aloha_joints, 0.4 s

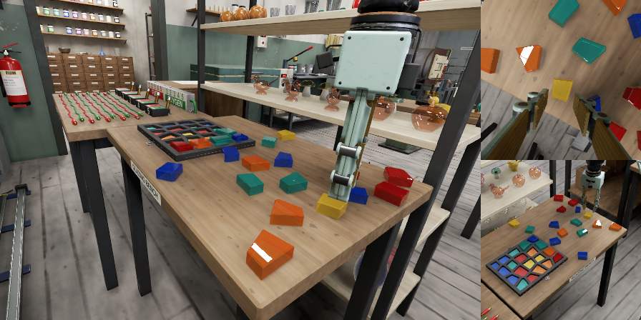R joints 30 53 88 0 39 39, 795 -431 873, 0 0 -100, 94 35 0, 53. Torso joints 165. Camera 384 -638 1073, 58 72 -38, 80 -60 6
[0.515, 0.927, 1.532, 0.006, 0.685, 0.689, 0.30, 0.165]

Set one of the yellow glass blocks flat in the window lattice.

[0.513, 0.945, 1.530, 0.004, 0.668, 0.683, 0.30, 0.165]
